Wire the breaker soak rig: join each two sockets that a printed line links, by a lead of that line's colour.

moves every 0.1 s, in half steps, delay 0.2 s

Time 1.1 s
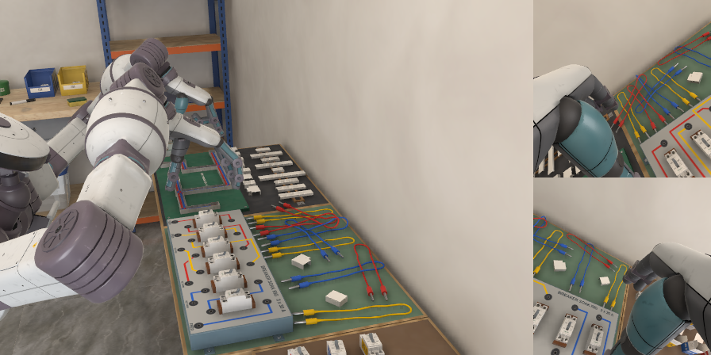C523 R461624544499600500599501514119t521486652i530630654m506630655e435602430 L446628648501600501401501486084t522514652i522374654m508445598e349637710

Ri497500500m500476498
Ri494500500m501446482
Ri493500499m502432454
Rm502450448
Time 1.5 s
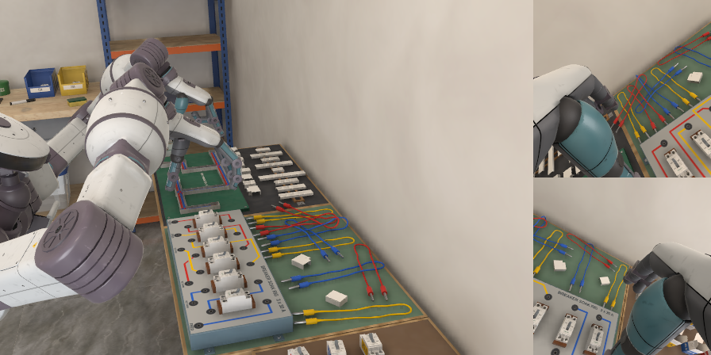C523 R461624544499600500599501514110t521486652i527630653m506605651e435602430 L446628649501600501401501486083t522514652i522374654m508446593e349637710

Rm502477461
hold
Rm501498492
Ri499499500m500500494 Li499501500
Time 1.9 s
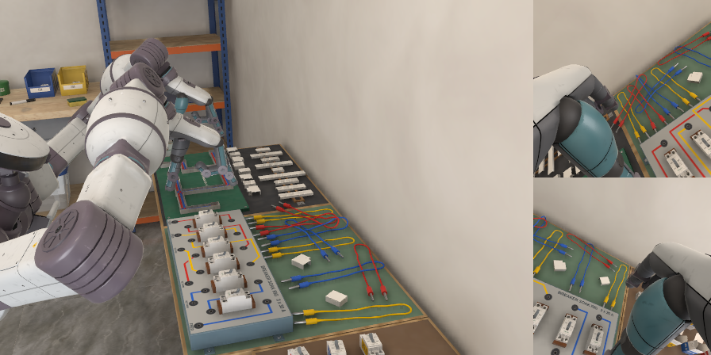C523 R461624544499600500599501514083t521486652i522625654m508555599e435602430 L446628649501600501401501486083t522514652i522374654m508446593e349637710

R500488500t500503501i499496500 L500488500t500497501i499504500
R500470500t500507501i499493500 L500470500t500493501i500507500
R500468500t500510501i500493499 L500468500t500490501i500507499
Rt500511501i500493499 Lt500489501i500507499
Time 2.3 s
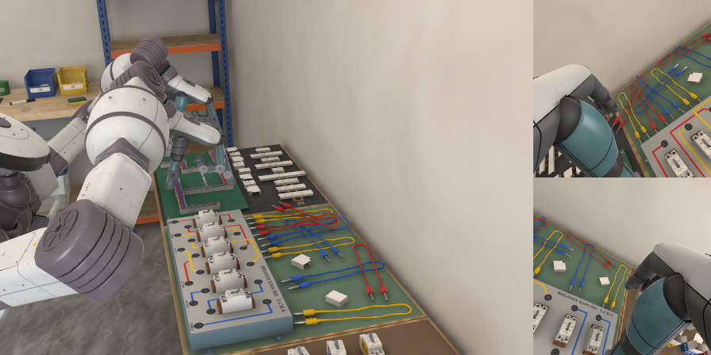C523 R461621544499600500599501514077t522489653i521619656m508555593e435601431 L446625649501600500401501486077t522511653i521381656m508446593e350636710

Rt500510500i500493499 Lt500490500i500507499
Rt500511500i500492500 Lt500489500i500509500
R500500500t500511500i500490497 L500500500t500489500i500510497
Rt500510499i501489491 Lt500490499i501511491
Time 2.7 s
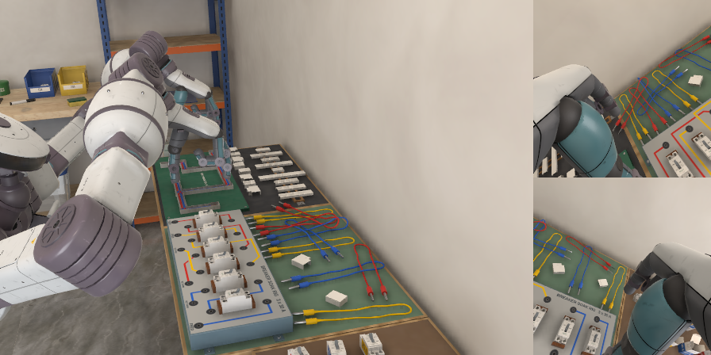C523 R461619544499600500599501514059t522503653i521609655m508555593e435600431 L446623649501600501401501486059t522497653i522391655m508446593e351635710

R498496500t500510494i502489486 L500496500t500490493i502510485
R498488500t502511487i503491484e511506505 L500488500t501489487i502509484e508498499
R498478500t502511482i502491489e517506510 L498478500t502490483i502509489e514494499
R500472500t502507485i502491494e515498511 L500472500t502494487i502509495e512486497
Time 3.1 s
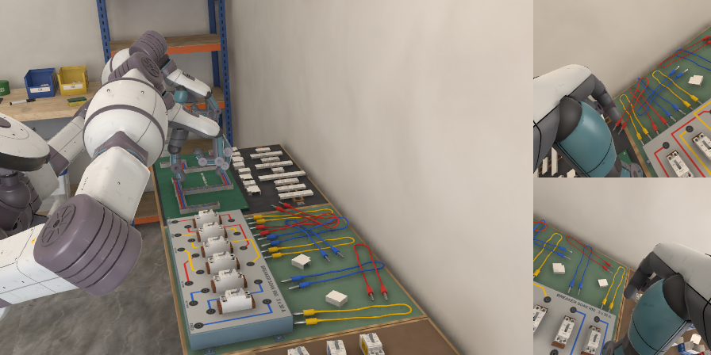C523 R460618544500600500599500514037t522517648i524594641m508555593e436600432 L446622649501600501401501486037t522483647i524406640m508446593e352635709

R500466500t500507492i501490499e511490509 L500466500t501494492i501510499e512478497
R498458498t500508497i501495500e509484511 L498456498t500492496i501510500e516474494
R498450500t500510499i501495500e509480513 L498448498t500490498i501505500e521474494
R500452500e507476511 L500452500t500492499i500504500e518472494
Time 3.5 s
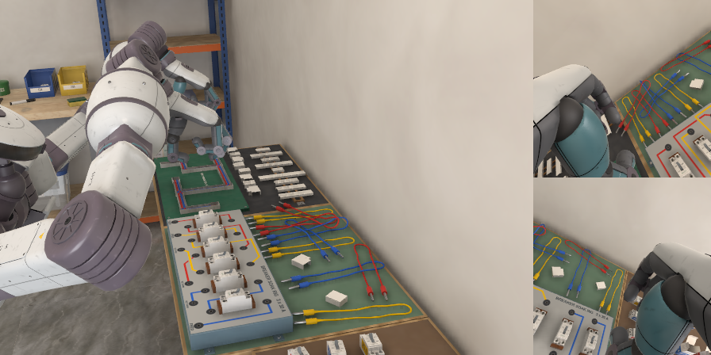C523 R460610544500600500599500514022t524527634i525583635m508555593e438598434 L446614648501600500401501486023t524474634i526417635m508446593e355630709

R502456500t500502500e505472508 L502456500t500493500i500502500e510468495
R500456500t500501500i500499500e503472508 L500456500502500500500t500499500i500501500e508466495
R500462500t500501500e501474506 L498462500t501499499i501506498m500500498e504470498
R500470500t500499500i500499500e500478504 L500470500t501493496i502511495m500501496e502476498
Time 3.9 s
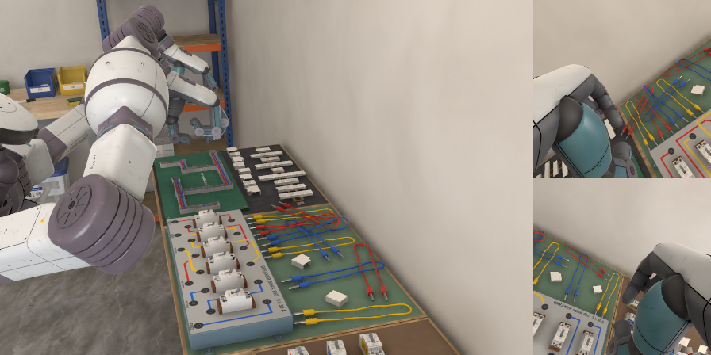C523 R460599544500600500599500514014t524533633i526581635m508555593e439592436 L446603649501600501401501486012t524465633i526421636m508446593e358623707

R500472500500500498500t500502499i500496499m500500498e500478502 L500472500t502485494i503517492e504478498
R500468500t501505498i501494498m500499496e500476504 L500466500500500498500t499501501i499496502m500500501e504474498
R500466500t501508497i501492497e500474504 L500466498t499505503i498491504m500499503e502472498
R498462500t500500501i500503501m500500502e501470506 L500462498t499506504i498488505e506468495
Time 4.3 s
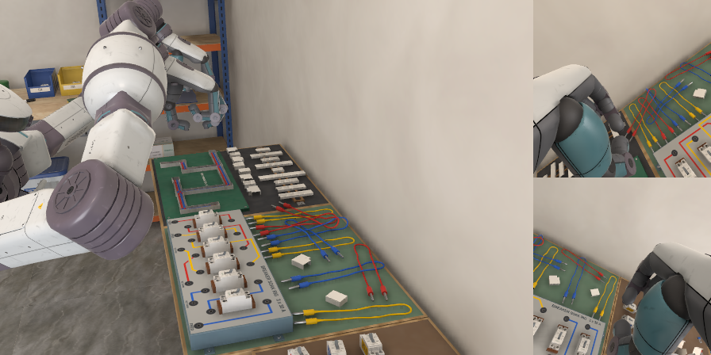C523 R460592544500600500599500514011t524535633i526578634m508554591e439587437 L446596649502600501401502486000t525456629i528433630m508447590e359618707

R498456500m500500503e498466504 L500456500e506464495
R498460500i499506502e498468502 L500460500e502464496
R500460500e498468504 L498460500e502464496
R500458500e496466502 L498458500e500462496
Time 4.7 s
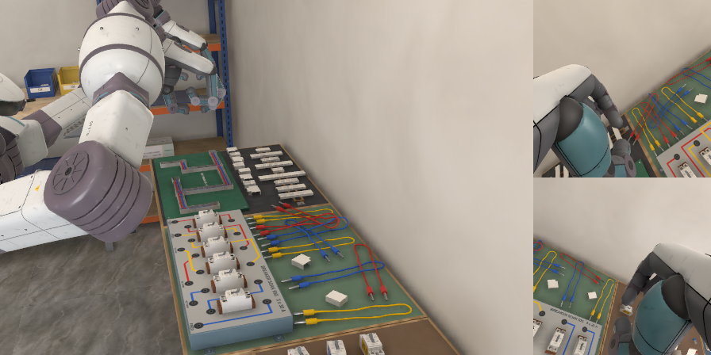C523 R460583544500600500599500514011t524536633i526580635m508554592e439580438 L445587648502600501401502486009t524462633i526422635m508446593e360610706

R500462500e496468500 L500462500e498464496
R498458500e494464503 L500458500e500462496
R498462500e494466501 L498462500e498464496
R498458498e494466503 L498458498e498464496
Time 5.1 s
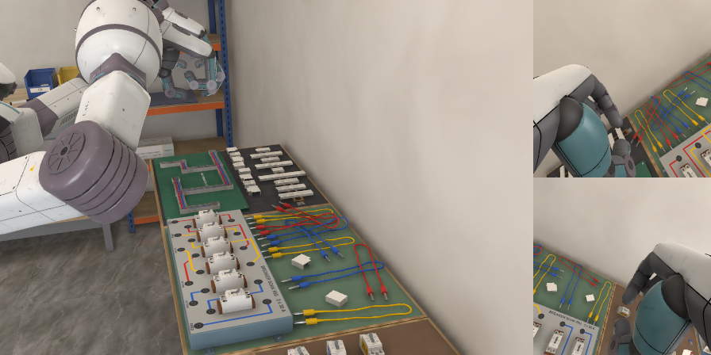C523 R460574544501600500599499514011t524535633i526580635m508554592e438572439 L445578648502600501401502486008t524462633i526422635m508446593e360602705

R498452500502500498500e490462501 L498454498e495456494
R498454500e488460501 L498454500e493456495
R498458498e488460501 L498456500500500498500e491458495
R498458500e486460501 L498456500e489458495
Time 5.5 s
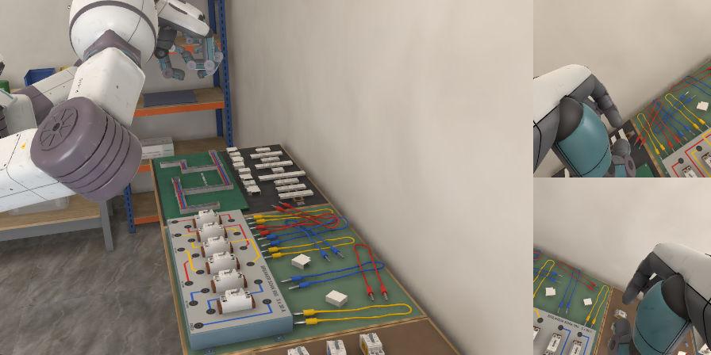C523 R459564544501600501599499514011t524535633i526580635m508554592e436565439 L445569648502600501401502486008t524462633i526422635m508446593e359593704

R498462500e486464503 L500460500e491460493
R500460500e484464504 L500460500e491458491
R502458500e480462502 L500458500e489456491
R500466500e480468502 L500464500e489462491
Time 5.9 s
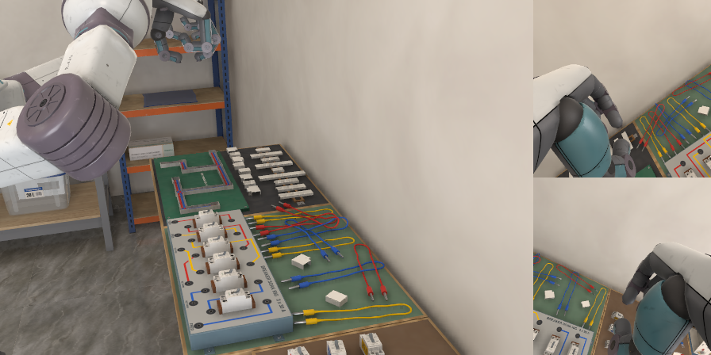C523 R459555544501600501599498514011t524535633i526580635m508554592e433556439 L445559648503600500401503486008t524462633i526422635m508446593e357584703

R500472500e480474504 L502470500e491468489
R504476502500500500500e478478504 L504476500e489470487
R506486501500500502500e476486504 L506486501500500502500e487476487
R508498501e489502507 L506498501e497490488
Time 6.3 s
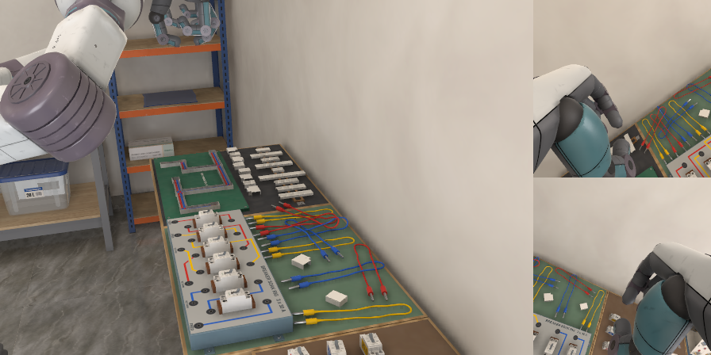C523 R459548544501600501599499514011t524535633i526580635m508554592e428550440 L445552648503600500401503486008t524462633i526422635m508446593e355576700

R508508499500502502500e501514508 L508508501500500502500e505506493
R508512499e509516507
hold
hold
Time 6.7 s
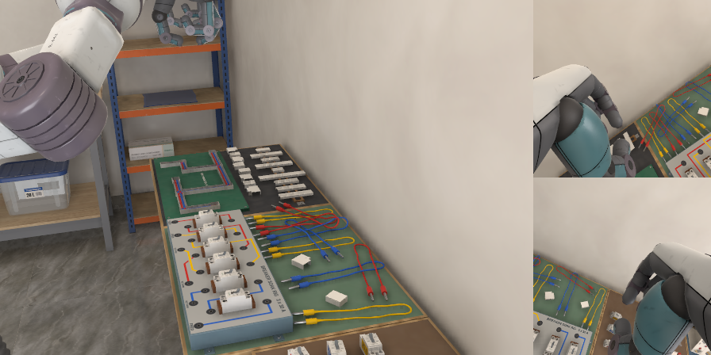C523 R461550544499600501599501513011t524535633i526580635m508554592e427552441 L446554648500600500401500486008t524462633i526422635m508446593e355576699

L494494499
R490500503500498498500 L492502501
R490524517498488496500e493490487 L495532507500508500500
R487552533497478494500e485484473 L495564515500516500500
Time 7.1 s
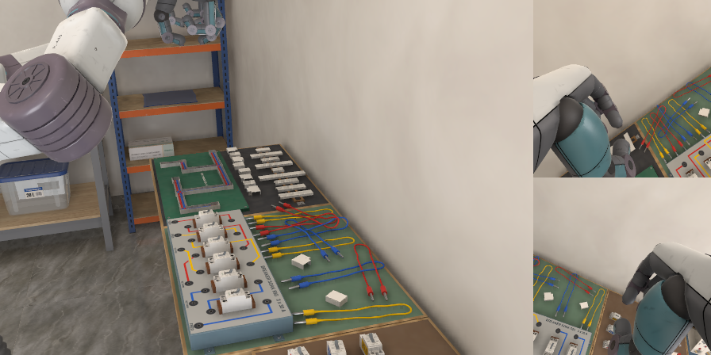C523 R461549544500600501599500514011t524535633i526580635m508554592e427552441 L446553649501600500401501486008t524462633i526422635m508446593e355576699

R484566542497470492500e487494473 L494588523500524500500
R480566542499466490500e496516480 L490596525498530498500
R480564538499464490500 L488598523498536498500
R481560534499464490500 L490594521498538498500
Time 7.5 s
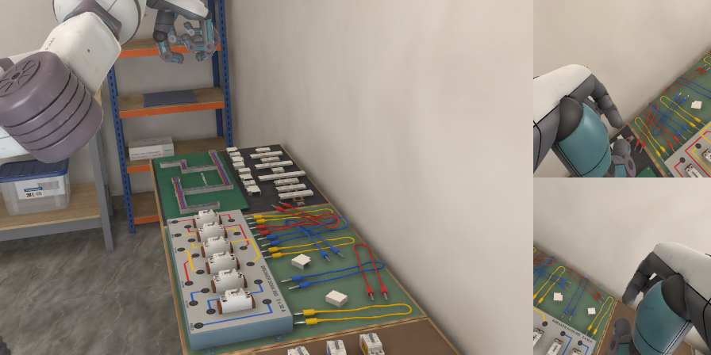C523 R458563552505600498594496534011t524535633i526580635m508554592e426552437 L445571653501600501400501503008t524462633i526421635m508446593e341584704

R483554532499464490500 L494588519498538498500
R487554529499464490500e508558497 L494586519498536498500
R487552527499464490500 L494584521498536498500
R487550527499464490500 L494584521498538498500
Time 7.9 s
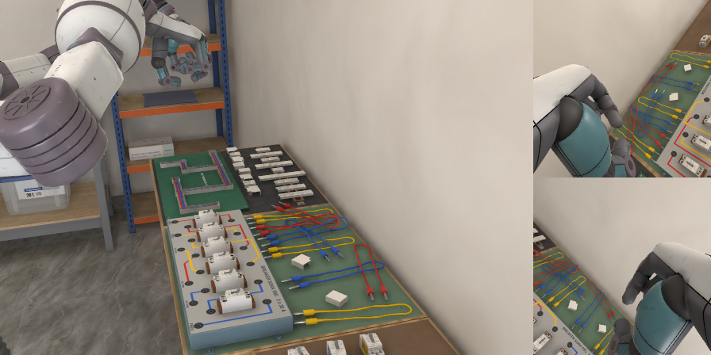C523 R455575559514599499581490558011t524535633i526580635m508554592e427562436 L443591657501600500405501532008t524462633i526421635m508446593e326589707

R487548527497464490500 L492586521498538498500
R487548527497464492500 L492586521498536498500
R487548527497464492500 L494590521498536498500
R488548525499464490500 L494596521500536500500
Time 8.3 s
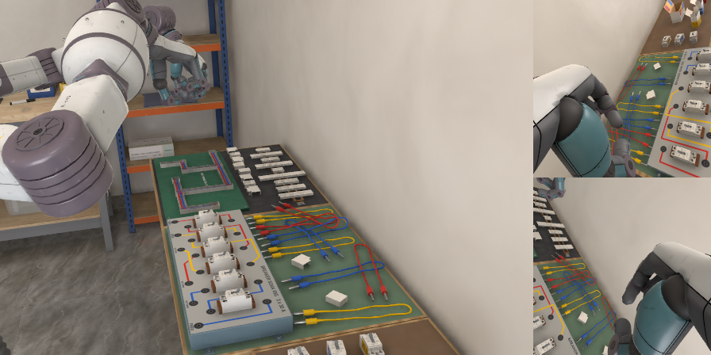C523 R452586566521598501561486578011t524535633i526580635m508554592e428572435 L442610661502600499418503557008t524462633i526421635m508446593e318591708

R488548525499464490500 L494600523500534500500
R488546525497464490500 L494600523500532500500e498516498
R488546525497464490500 L494586521500524500500
R488546525499464492500 L496564517500516498500
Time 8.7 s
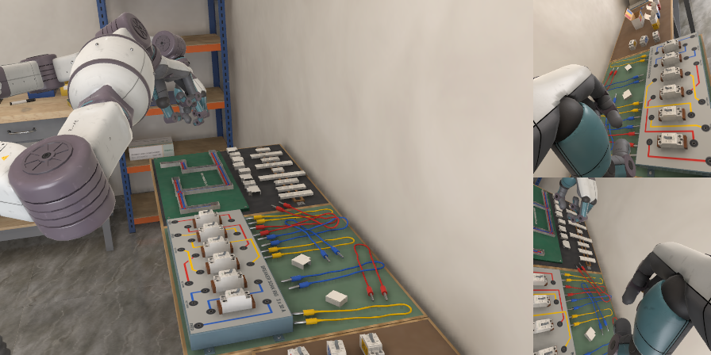C523 R450597572527596506536484592011t524535633i526580635m508554592e428580435 L441632666502600498436503576008t524462633i526421635m508446593e316595708

R486548525499464492500 L497536508500508500500
R486550525497464490500 L498510500
R488550525497464490500e503524508
R486550525497464492500e503524510
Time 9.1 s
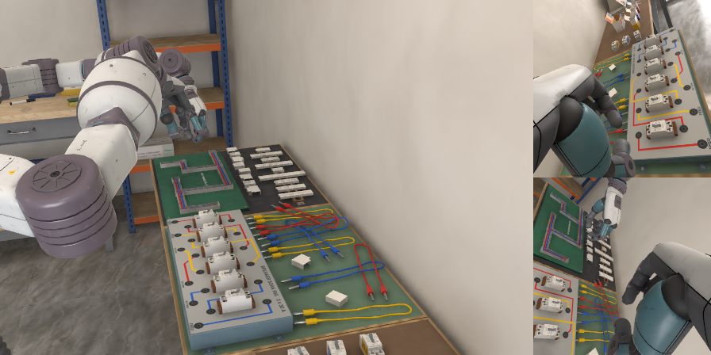C523 R447607578532594512508484598011t524535633i526580635m508554592e428588436 L440641668502600497442504581008t524462633i526421635m508446593e316597708

R487554527497464490500e503528514
R487554529499464490500
R487558531497464492500
R485562534497464490500
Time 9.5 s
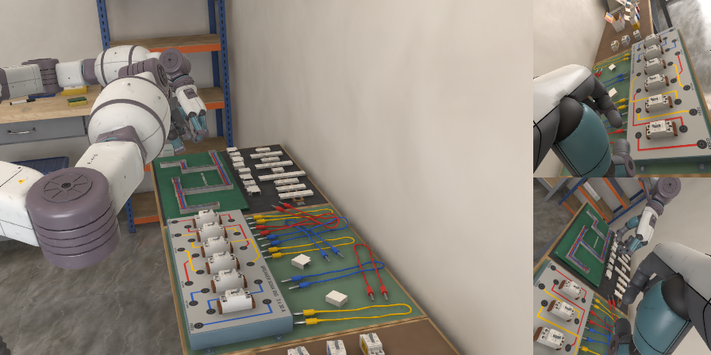C523 R445618584535592520480487597011t524535633i526580635m508554592e429593439 L440641668502600497442503581008t524462633i526421635m508446593e316597708

R483564536497464490500
R482570538497466490500
R486566538499470492500
R487556529499478494500
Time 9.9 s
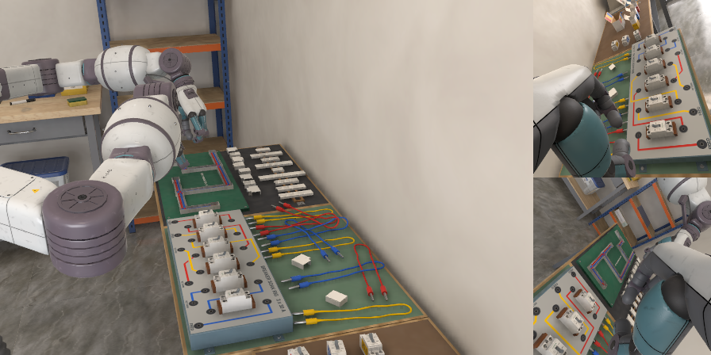C523 R441633592535590527455491589011t524535633i526580635m508554592e430601446 L440641668502600498442503581008t524462633i526421635m508446593e316597708

R492532517498488498500 L500500500
hold
hold
hold
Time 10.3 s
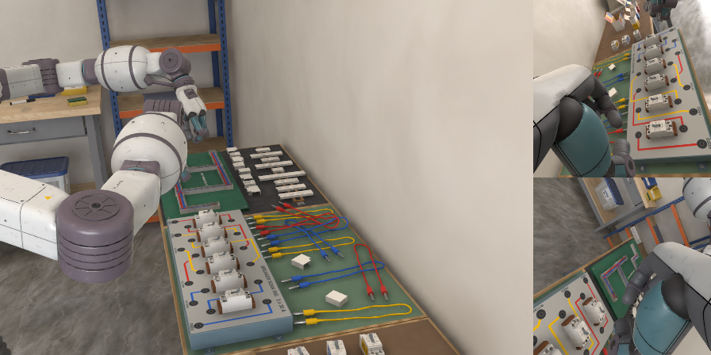C523 R439640597534589530445493583011t524535633i526580635m508554592e431606450 L440641668502600497442503581008t524462633i526421635m508446593e316597708

hold
B501503498
B502507494
B503512488
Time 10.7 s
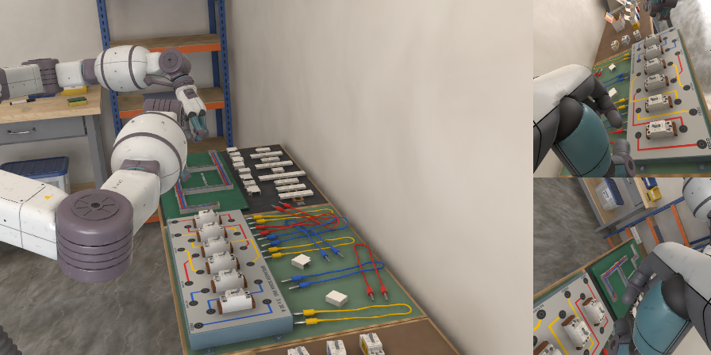C523 R440640596534589530445493583011t524535633i526580635m508554592e431606450 L440641668502600498442503581008t524462633i526421635m508446593e317597708

B504517484
B505522480
B506525477
B508529473
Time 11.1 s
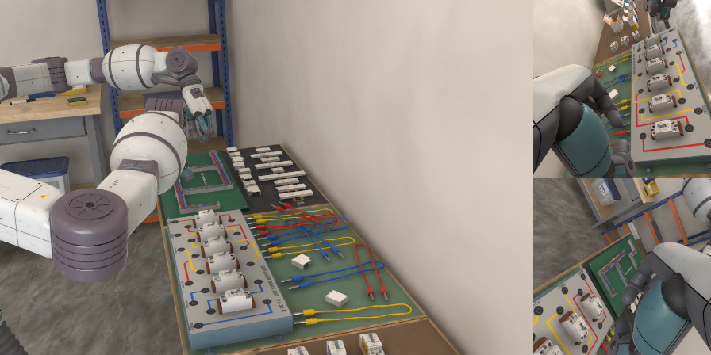C523 R443640598536589528449493586011t524535633i526580635m508554592e428606452 L447641669502600498445503584008t524462633i526421635m508446593e325597715

B509532471
B509534469
B509535467
B510536466
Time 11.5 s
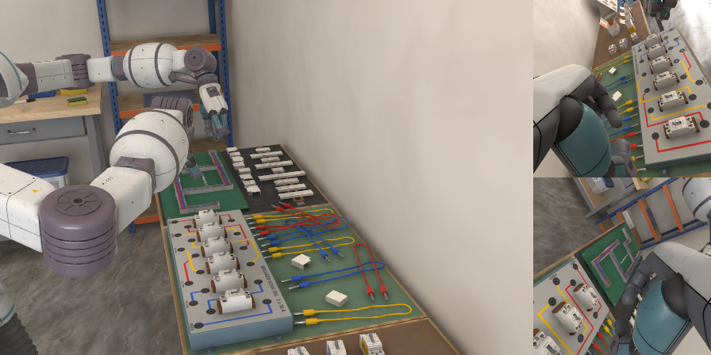C523 R450640600538589525457493590011t524535633i526580635m508554592e422606456 L460641671502600497453503588008t524462633i526421635m508446593e343597727

B510536466
B510536467
B509535468
B509533469
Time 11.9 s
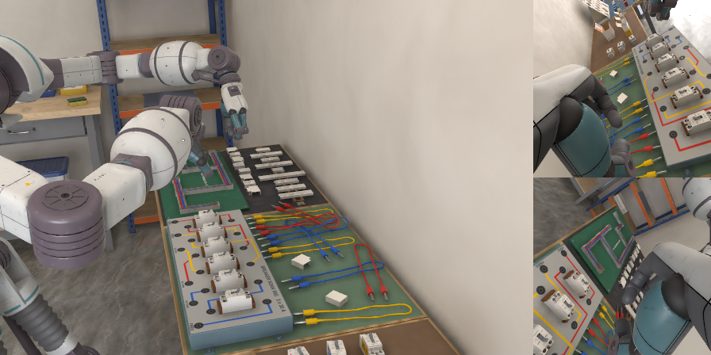C523 R458640602540589521466493594011t524535633i526580635m508554592e415606461 L475641671501600497462503593008t524462633i526421635m508446593e365597739

B508530471
B507527475
B506523478
B505519482
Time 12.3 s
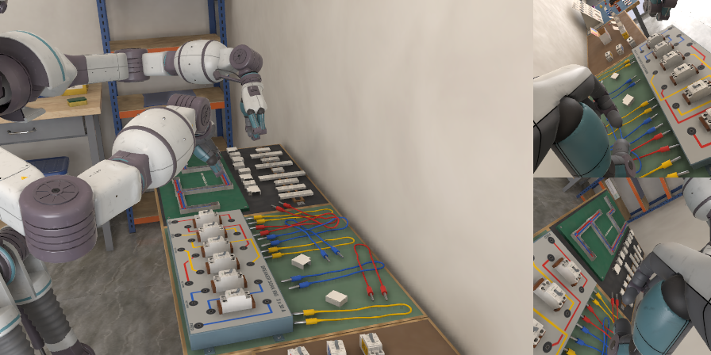C523 R465640603542589517475493597011t524535633i526580635m508554592e410606466 L489641670501600497471503595008t524462633i526421635m508446593e384597747

B504515486
B502510491
R498500498500500498500 B501505495
hold
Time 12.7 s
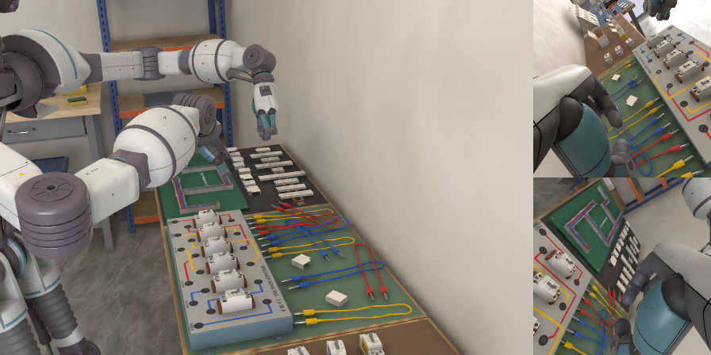C523 R469640603542589515479493598011t524535633i526580635m508554592e408606469 L495642669501600497475503597008t524462633i526421635m508446593e394597751

hold
hold
hold
R502500502
